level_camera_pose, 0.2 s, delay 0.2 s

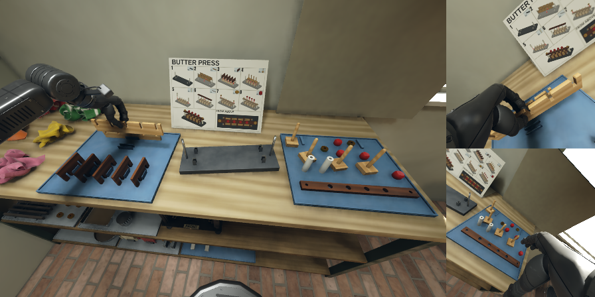R 462 237 172, 0 100 0, 10 0 100, 96, tips 15 -12 123, 21 106 124, 4 106 125, -13 107 122, -28 104 102. L -373 359 484, 0 100 0, -10 0 -100, 3, tips 16 -36 123, 24 -54 126, 7 -55 125, -9 -40 58, -21 -40 52. Base. Head 6 37. Camera 497, -1 72 70, 100 1 0
R615559293500600500510500600096t500500500i500500500m500500500r500500500l500500500 L407590371500600500490500400003t500500500i500500500m500500500r500500500l500500500 B500500500 E500500

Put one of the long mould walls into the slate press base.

R616559293500600500510500600096 L432586368500600500495500400000t502488496i498507497m499506497r499499499l500498498
